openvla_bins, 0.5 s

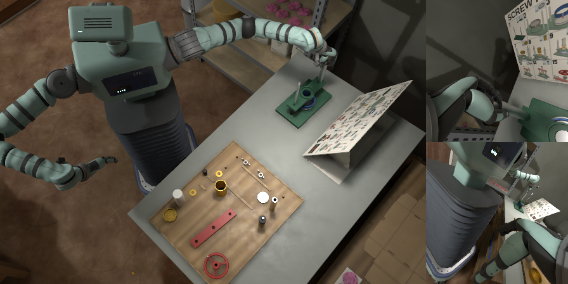R -428 94 1403, -2 21 98, 85 -51 12, 81, tips 13 -10 103, 18 89 104, 3 90 105. L 471 -324 1512, 5 45 89, -95 31 -10, 17, tips 13 -24 105, 18 -53 105, 4 -54 105. Base. Camera 1447, -6 -45 -89

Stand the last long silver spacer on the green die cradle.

128 128 128 128 128 128 255 128 128 128 128 128 128 128 128 128 120 117 80 129 133 138 130 128 138 128 128 116 128 128 118 128 128 128 128
